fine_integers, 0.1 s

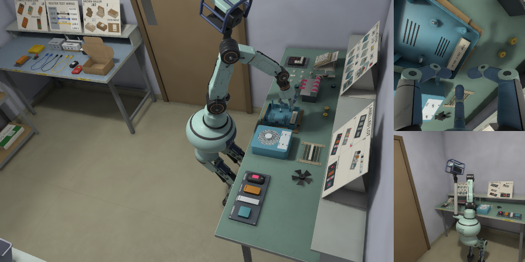R 348 222 132, 22 9 -97, 96 12 23, 33, tips 0 -24 132, 21 13 133, -21 13 133. Base. Camera 849 -1249 1569, -47 53 -71, 85 50 -18
34838,22181,13245,19843,22719,3280,3295,0,-2437,13247,2094,1250,13273,-2113,1276,13279,0,0,0

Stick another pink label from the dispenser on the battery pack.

34467,28690,12782,20283,23126,2666,3302,0,-2423,13315,2115,1252,13242,-2102,1275,13286,-16,15,0
